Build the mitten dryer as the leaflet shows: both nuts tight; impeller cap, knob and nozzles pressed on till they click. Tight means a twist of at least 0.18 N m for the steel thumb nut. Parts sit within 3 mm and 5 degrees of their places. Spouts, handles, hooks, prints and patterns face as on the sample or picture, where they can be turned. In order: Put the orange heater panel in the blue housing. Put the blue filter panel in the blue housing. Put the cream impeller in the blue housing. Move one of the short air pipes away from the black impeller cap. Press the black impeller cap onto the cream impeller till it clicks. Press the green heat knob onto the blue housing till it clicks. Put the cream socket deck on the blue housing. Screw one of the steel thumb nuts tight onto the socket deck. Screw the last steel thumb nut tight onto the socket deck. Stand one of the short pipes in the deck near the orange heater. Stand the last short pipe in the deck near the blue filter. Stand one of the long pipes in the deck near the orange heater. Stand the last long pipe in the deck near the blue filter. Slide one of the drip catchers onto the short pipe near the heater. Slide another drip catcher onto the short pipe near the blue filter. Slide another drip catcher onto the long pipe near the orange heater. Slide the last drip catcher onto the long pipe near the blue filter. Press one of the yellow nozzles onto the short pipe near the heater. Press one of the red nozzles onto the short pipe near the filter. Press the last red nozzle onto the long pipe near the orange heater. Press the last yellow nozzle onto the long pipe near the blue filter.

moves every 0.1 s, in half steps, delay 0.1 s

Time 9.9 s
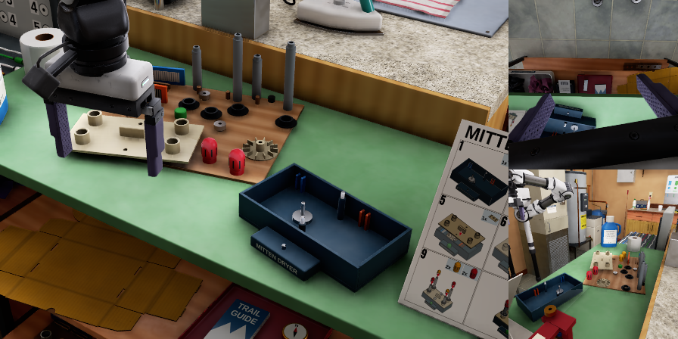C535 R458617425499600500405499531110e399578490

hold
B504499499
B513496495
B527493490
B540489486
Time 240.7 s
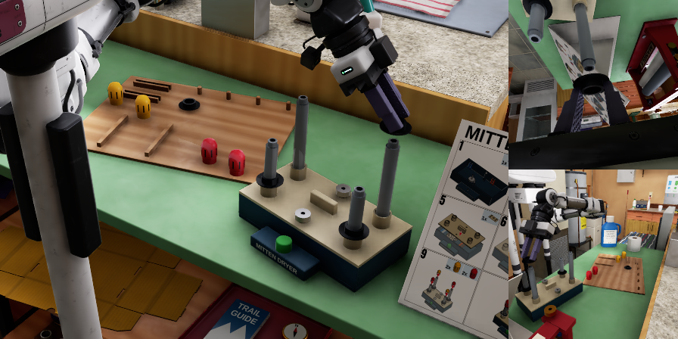C535 R555628471555579474541501591028e451599538

R500500500
R500504500
R500514500
R501524501500500503500
R501528501502500504500
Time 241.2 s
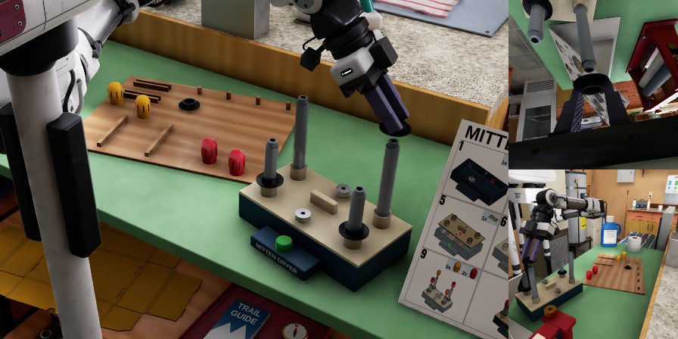C535 R555629471555580474541501591028e451599538

R500526500
R499526499
R500526500
R500530500
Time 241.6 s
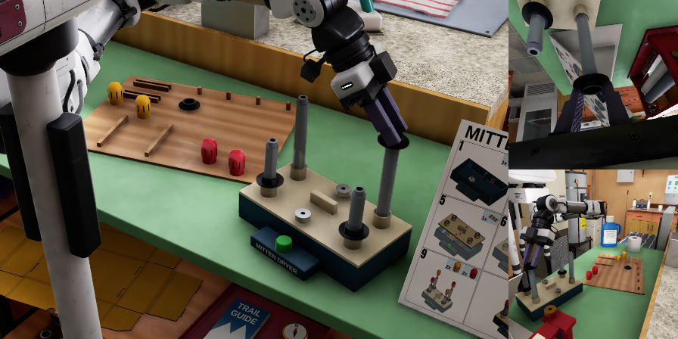C535 R555635471553581475541501591028e452601538

R500538500
R500554500
R500566500
R500574500
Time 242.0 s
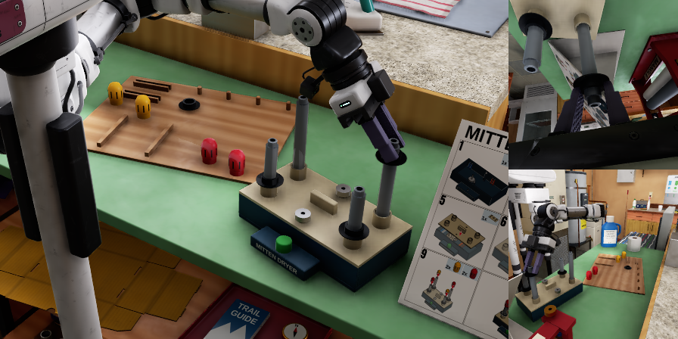C535 R556643471554581475541501591028e452605539

R500576500
R499574499
R499568499
R500554500
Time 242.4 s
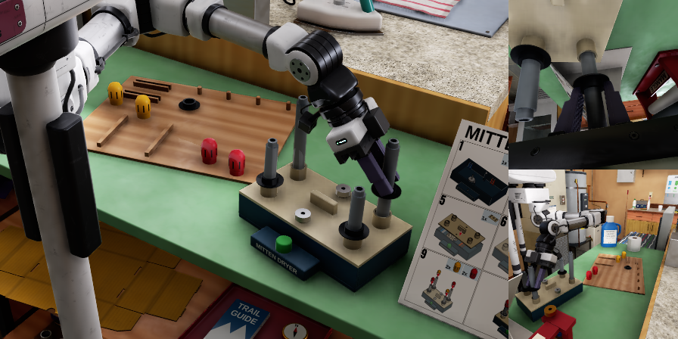C535 R556659471554581475541501591028e452612540

R500536500
R499518501
hold
hold
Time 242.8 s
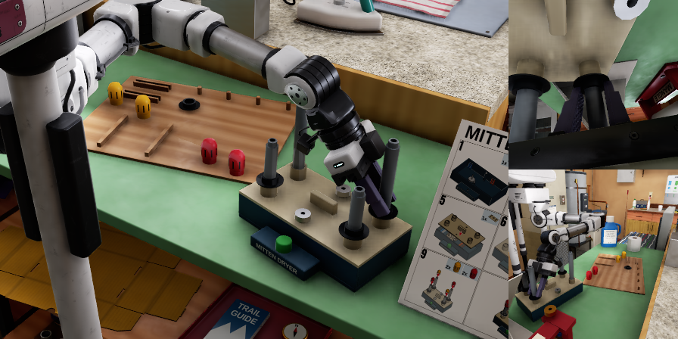C535 R556667471554580475541501591028e452616540

R500502500500500500516
hold
hold
hold
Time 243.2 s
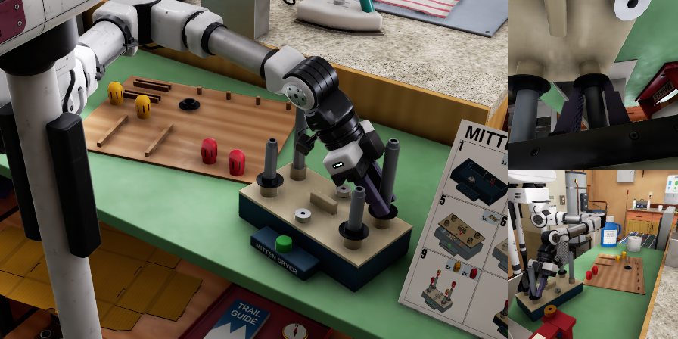C535 R556667471554580475541501591032e451617540

hold
hold
R499500501
R493490505
R484474510
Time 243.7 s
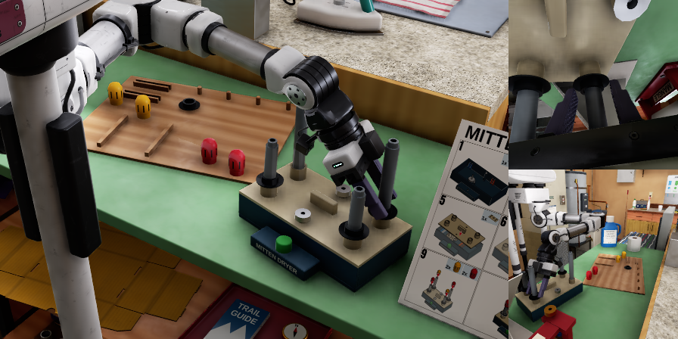C535 R555667472554580475541501591044e451616540

R472446513499498501500
R468424515500496503500
R475406513498488509500
R486396509494478516500
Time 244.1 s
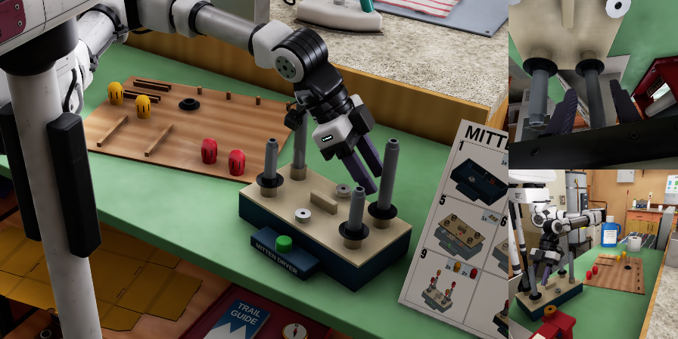C535 R550655474553581476539502592044e446610541

R494390510491466522500
R491392513492458527500
R478402531492454527500
R462418555493452526500
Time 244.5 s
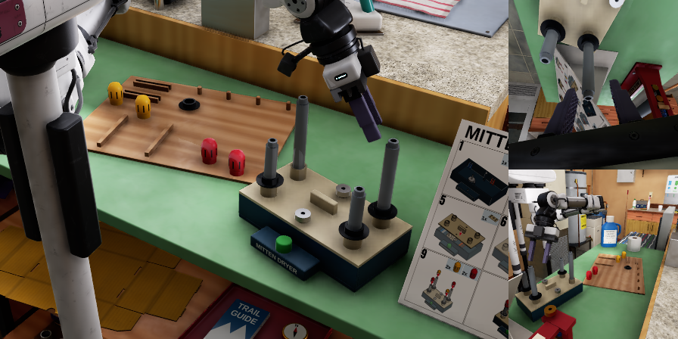C535 R547632477544588484513511598044e447594538

R447452578494450524500e460474500
R438484592497450524500e454504510
R432510598499450523500
R431524599500448521500
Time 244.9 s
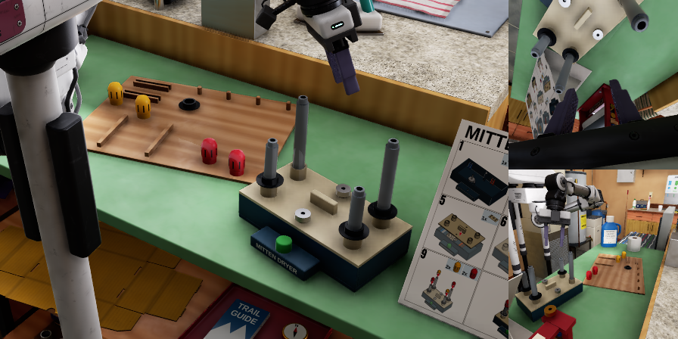C535 R536623493532594495476514596044e440587537

R431530596501448520500
R432532595503448518500e446506503
R434530596505448518500e454520507
R432530598508448515500e452512503
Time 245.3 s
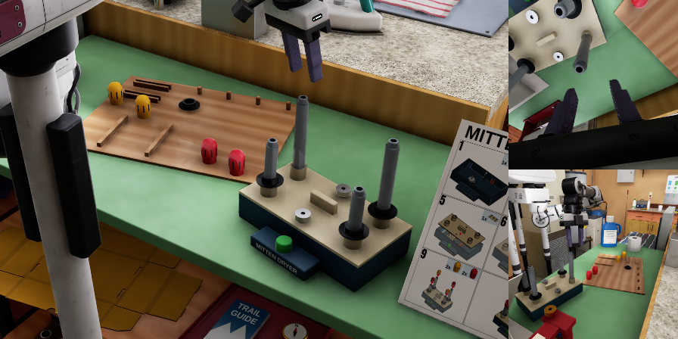C535 R522629512519598505441507580044e427586538

R431530596509448514500
R432528595511448512500
R432528595513448512500
R434528596515448510500
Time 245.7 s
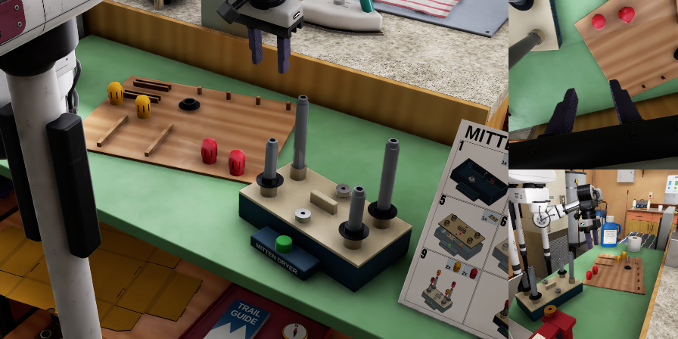C535 R508635533505598516415496553044e417587538

R432528595517448507500
R432528595519448506500
R432526595520448504500
R432526595521450503500
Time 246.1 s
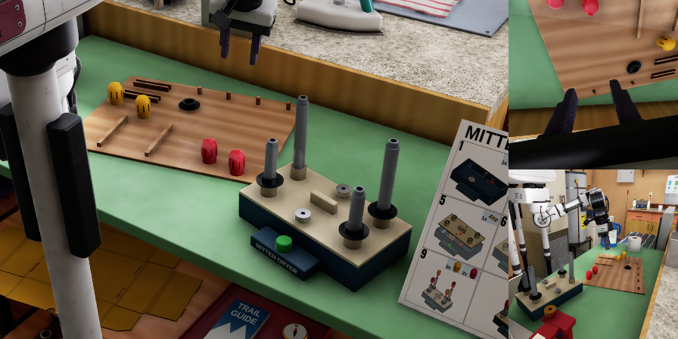C535 R494641552492596528402487516044e409585535

R432528595524450503500
R433530593526452501500
R436538590527452500500
R439548585528454498500
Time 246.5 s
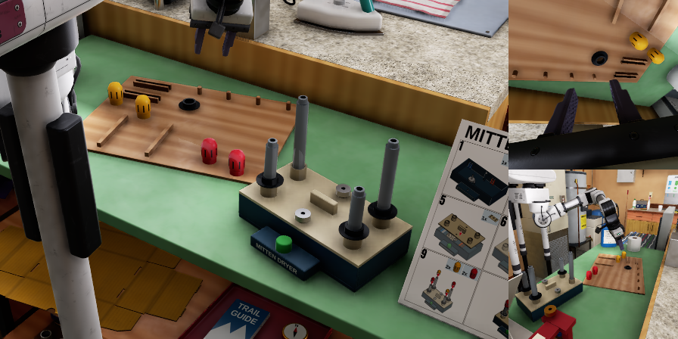C535 R480647572478590538403486478044e405584534

R446566573530456497500
R456580562528458495500
R470592546525468496500
R482594529518480497500
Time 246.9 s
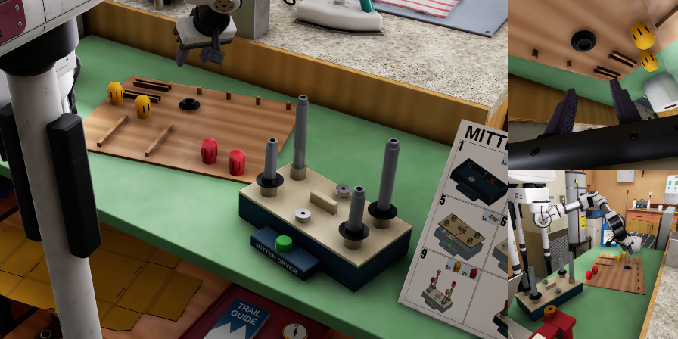C535 R469661587467582547415496447044e404590536

R491576513510490498500
R496552504
R500526500
R501510499
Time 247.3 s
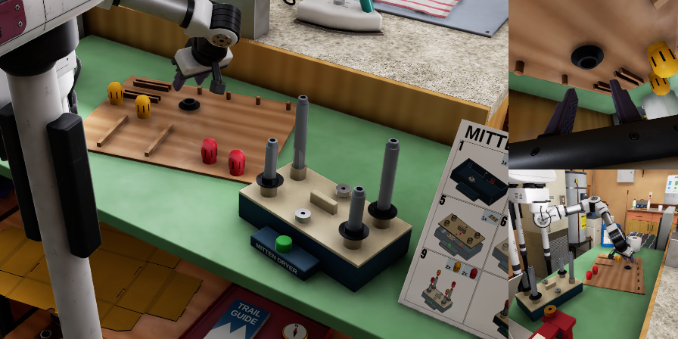C535 R467676590464579549419500441044e406598539

hold
hold
R500518500
R500534500
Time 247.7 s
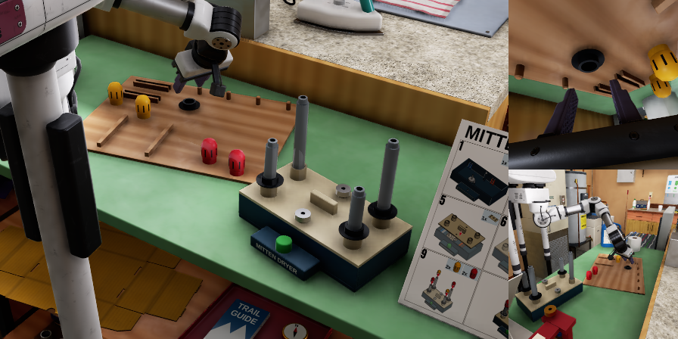C535 R467676590464579549419500441044e407599539

R500544500
R500540500
R501526499
hold
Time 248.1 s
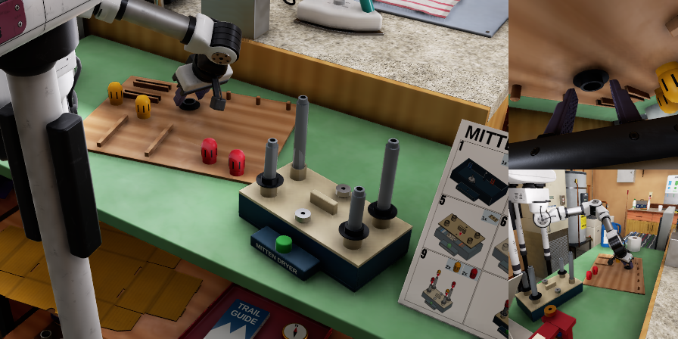C535 R467685590464579549419500441044e408603540

hold
hold
R500500500500500500460
R500500500500500500460
R500500500500500500460
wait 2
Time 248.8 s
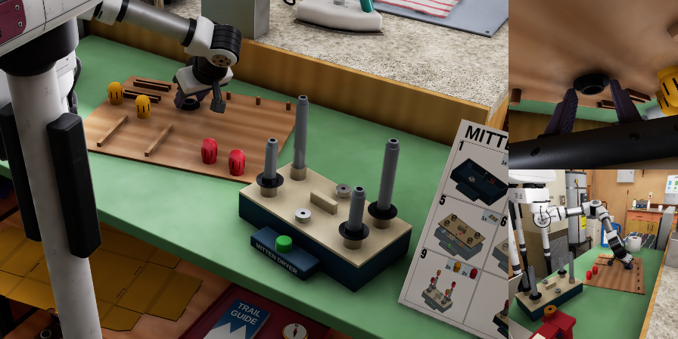C535 R467685590464579549419500441039e408604540

R500500500500500500469
hold
hold
R500492500e497504500
R500478500
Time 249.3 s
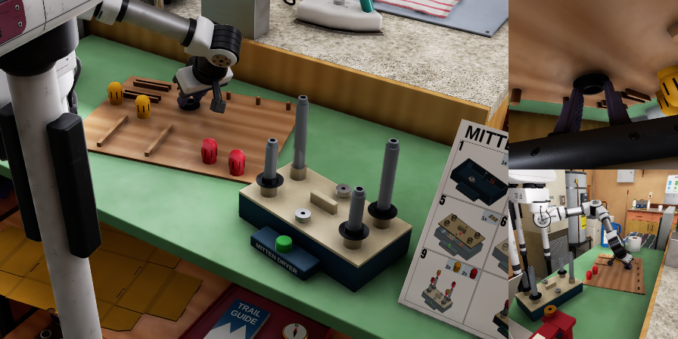C535 R467685590464579549419500441028e408604540

R506458490498492496500
R517438472496482489500
R528430453493466483500
R540432437492454479500
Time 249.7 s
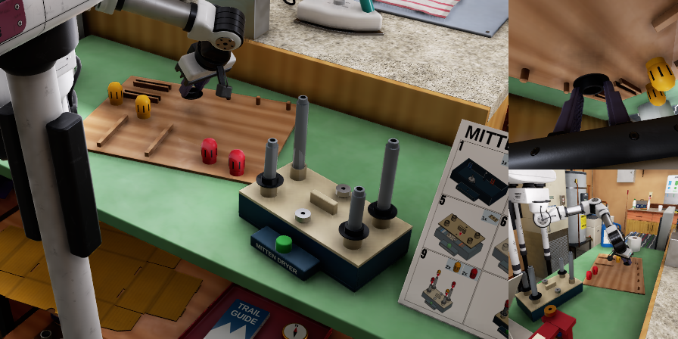C535 R470675586464582545424503435028e407601540

R548438425490444478500
R550444419489440479500
R552450418488440481500e541470499
R554452415489440485500e546460496
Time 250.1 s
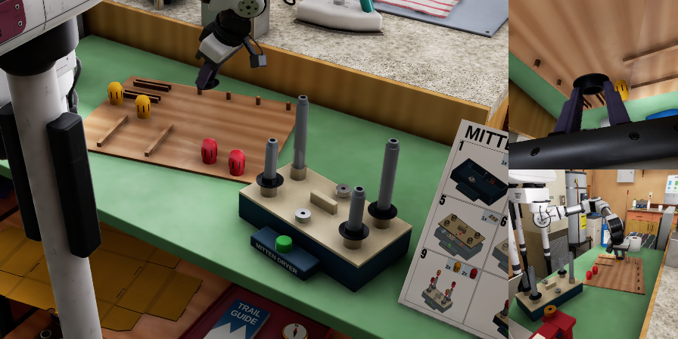C535 R479662570464590524457507410028e412598540

R554450415488438489500
R556452413487436494500
R554452415487436497500
R554452415489438501500
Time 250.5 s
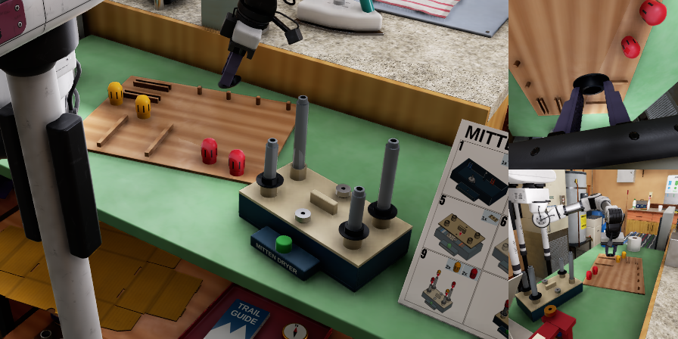C535 R491652552464593500500500400028e421592540

R553450413489438504500
R554450415488438508500
R554450415487438512500
R554450415488438516500
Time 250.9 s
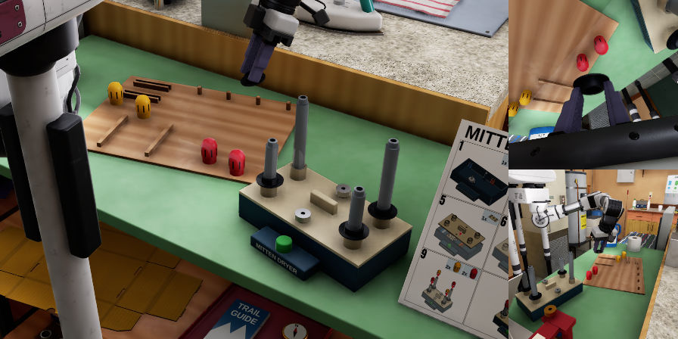C535 R502641534465591477543493410028e431589539

R556450413488440519500
R556450413487442521500
R554454415489448522500
R553460419490458520500
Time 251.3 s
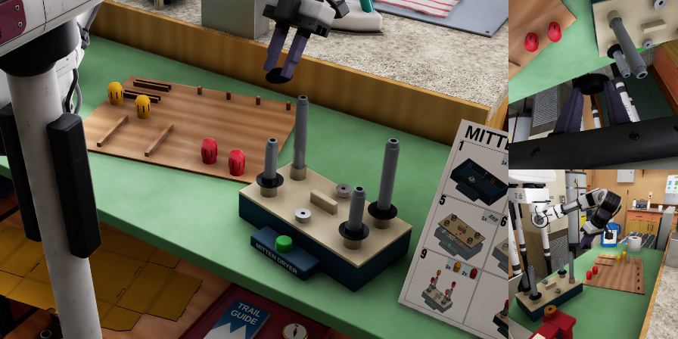C535 R513631516467583455576495436028e441585536

R544474432494474513500
R533494454496488504500
R517506475499496501500
hold
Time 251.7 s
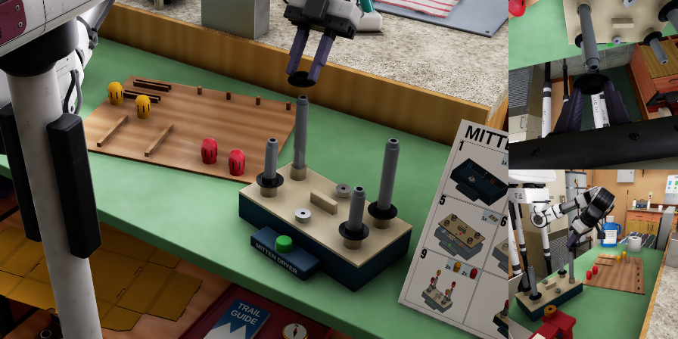C535 R522627504468578447586500449028e449583533

R501502499
hold
hold
R499512499
R499524499501500499500
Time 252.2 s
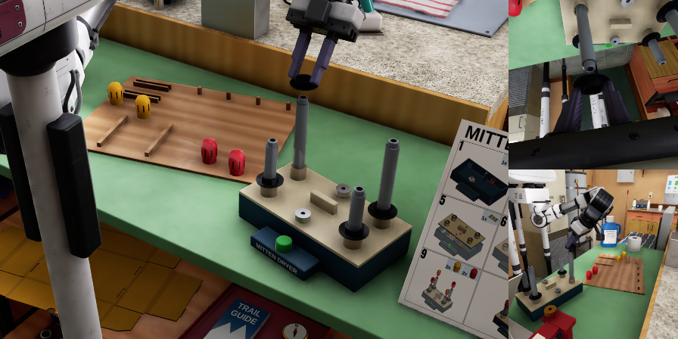C535 R522627503468578447586500449028e450583533

R499530499
R500528500
R500526500
R500526500
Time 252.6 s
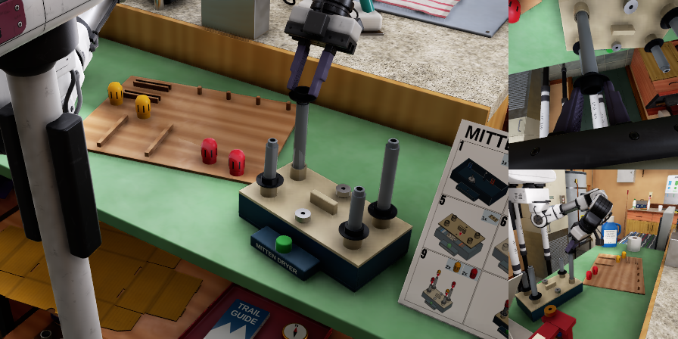C535 R522633503469579447586500449028e450586534

R500530500
R500538500
R500554500
R500568500
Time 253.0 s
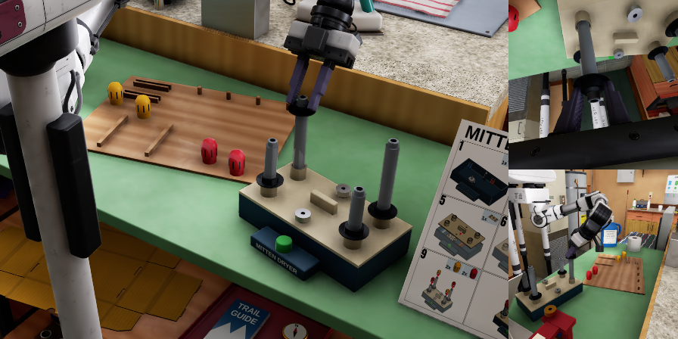C535 R522640503469579447586500449028e450589535

R501574499
R500576500
R500574500
R500570500
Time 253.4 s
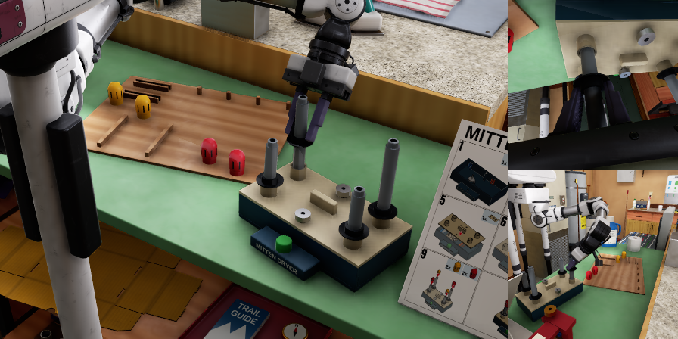C535 R522656503469579447586500449028e451596537

R499554499
R500536500
R500518500
hold
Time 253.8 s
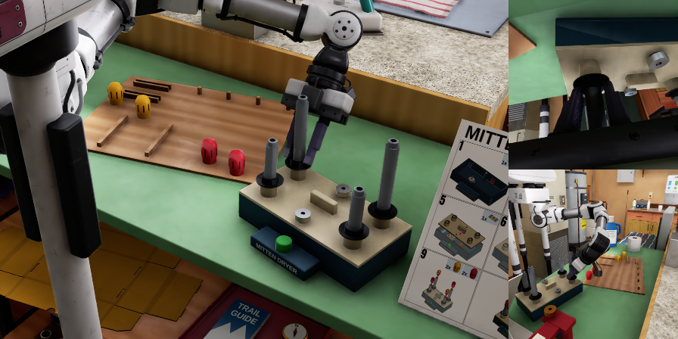C535 R522666503469579447586500450028e452602538

R500502500
hold
R500502500500500500517
hold
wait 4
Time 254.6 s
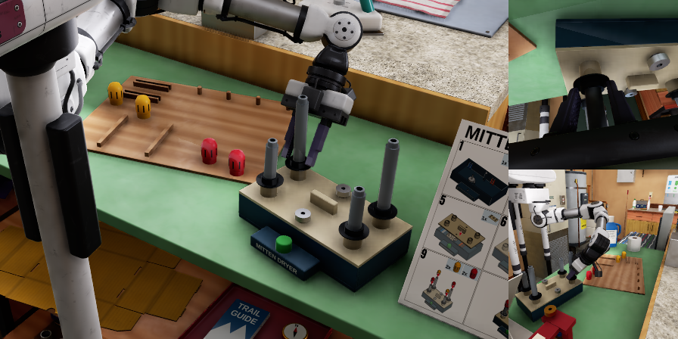C535 R522666503469579447586500449044e452602539

R500500500
R505490507
R508476518
R506462532
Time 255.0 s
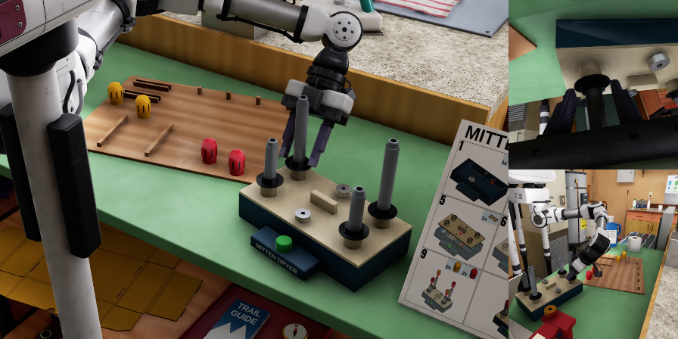C535 R522665503469579447586500449045e452602538

R496456547501500499500
R468468563507500495500
R439486572512500492500
R421498574516500490500
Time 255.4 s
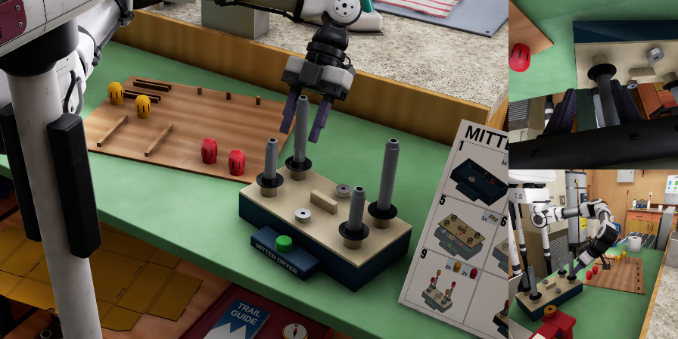C535 R521658513470580448586499449045e449598538

R417504573518500489500
R416508570519500490500
R416508570519500490500
R416506570518500489500
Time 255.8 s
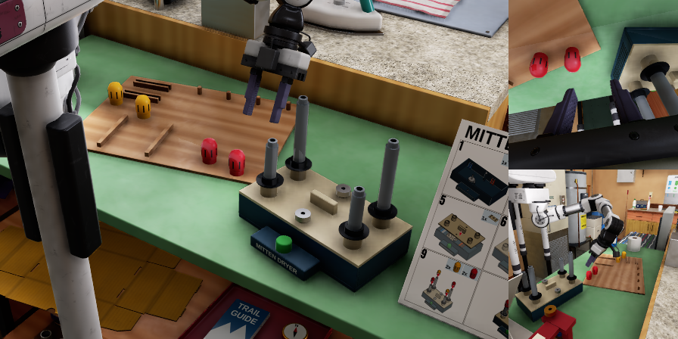C535 R504658528477588459586499450045e429593540

R416508570518500489500
R416508570519500490500
R418508572519500490500
R416506570516500490500
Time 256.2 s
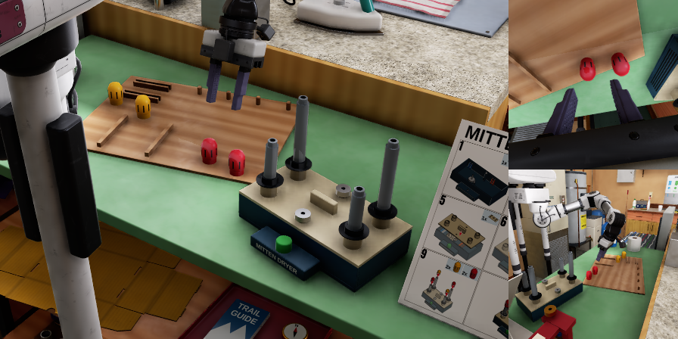C535 R487660542484594471587499450045e410589537

R416508570518500489500
R416508570519500490500
R419508570519500490500
R419508570519500490500
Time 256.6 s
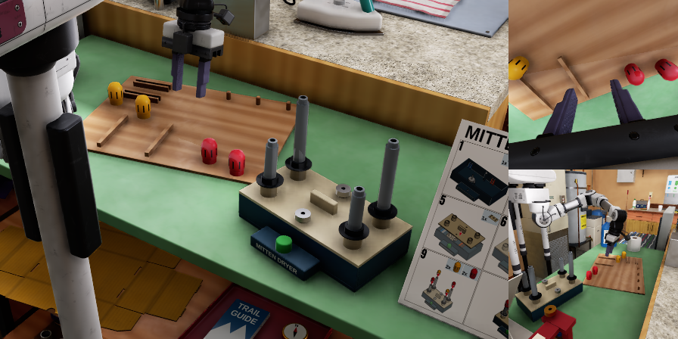C535 R469662557491598484587499450045e393588531

R418510569518500489500
R420516566515500492500
R427522558511500494500
R449526543508502497500
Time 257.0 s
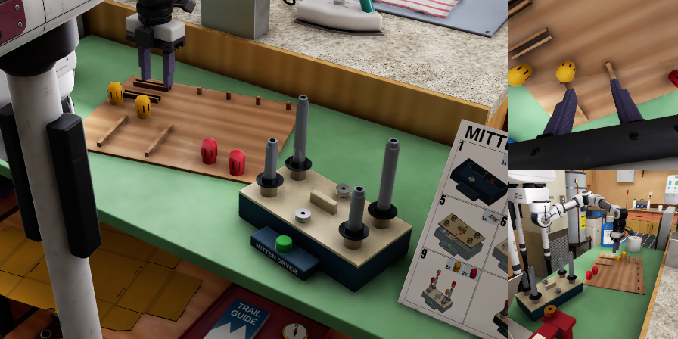C535 R453664571499600496587499450045e379590525

R469524526
R488516511
hold
hold
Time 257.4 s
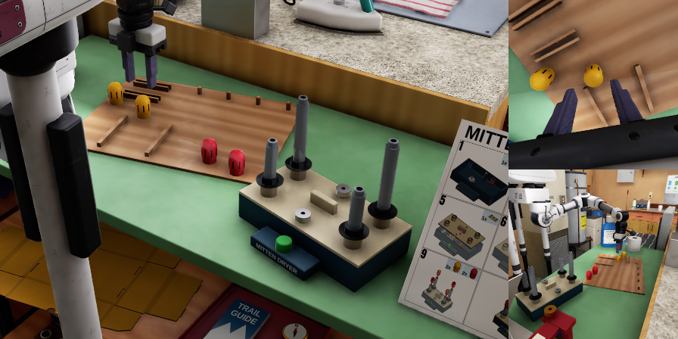C535 R445669578501600499586499449045e375593523

hold
R500516500
R501534499
R501552499
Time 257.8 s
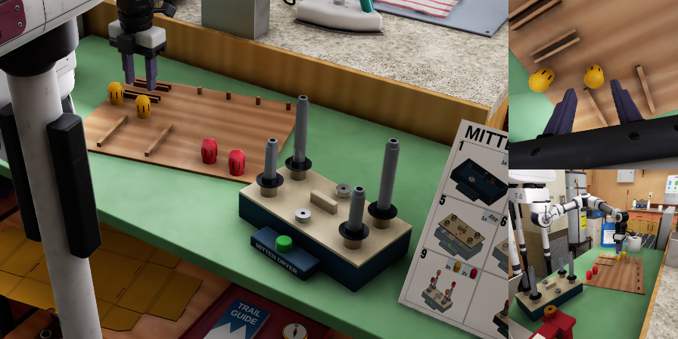C535 R445671578500600499586499449045e375593523

R501562499
R500558500
R500544500
R500524500
